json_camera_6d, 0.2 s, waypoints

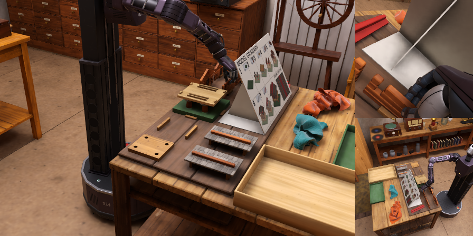R 236 -171 1739, -3 87 49, 88 26 -40, 8, tips 13 27 104, 20 48 105, 6 47 106, -8 34 56, -18 33 50. Base. Camera 778, 3 -87 -49
{"arm": {"position": [0.236, -0.171, 1.739], "rotation": [0.473, -0.423, 0.772, 0.880, 0.257, -0.399], "gripper": 0.008, "thumb": [0.013, 0.027, 0.104], "index": [0.020, 0.048, 0.105], "middle": [0.006, 0.047, 0.106], "ring": [-0.008, 0.034, 0.056], "little": [-0.018, 0.033, 0.050]}, "base": [0.000, 0.000, 0.000]}

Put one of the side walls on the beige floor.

{"arm": {"position": [0.236, -0.171, 1.738], "rotation": [0.462, -0.426, 0.778, 0.887, 0.252, -0.388], "gripper": 0.000, "thumb": [0.013, 0.034, 0.102], "index": [0.019, 0.045, 0.105], "middle": [0.006, 0.042, 0.104], "ring": [-0.008, 0.034, 0.054], "little": [-0.018, 0.033, 0.050]}, "base": [0.000, 0.000, 0.001]}
